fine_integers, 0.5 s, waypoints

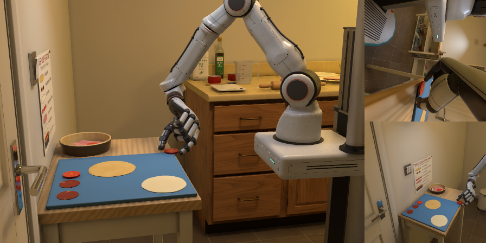R 494 -46 26, 53 59 -61, -76 65 -3, 38, tips 21 25 177, 21 108 178, 9 62 106, -14 57 94, -31 55 85. Base. Camera 630 1332 451, -12 -97 -23, -99 13 -1
49361,-4550,2644,-9579,20543,4333,3803,2123,2544,17655,2142,10773,17786,912,6182,10599,-1430,5708,9405,-3067,5505,8490,0,0,0

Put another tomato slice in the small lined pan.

49198,-4711,1889,-9522,20676,4520,3793,2112,2559,17656,2136,10807,17791,910,6175,10601,-1428,5717,9431,-3025,5487,8472,-9,14,0
